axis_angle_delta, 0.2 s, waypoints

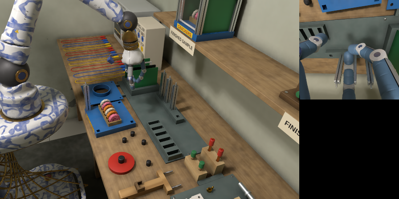R 513 -49 174, 13 -9 -99, 58 81 0, 27, tips 0 -49 147, 7 3 146, -7 3 146. Base. Camera 168 -888 737, 36 72 -59, 91 -40 7

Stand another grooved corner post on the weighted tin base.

position: 4.9 -1.7 -0.9; rotation: -0.02 -0.11 0.99 13.6; gripper: 2.5; thumb: 0.0 0.0 0.0; index: -0.2 0.0 -0.1; middle: 0.1 0.0 0.0
base: 0.0 0.0 0.0
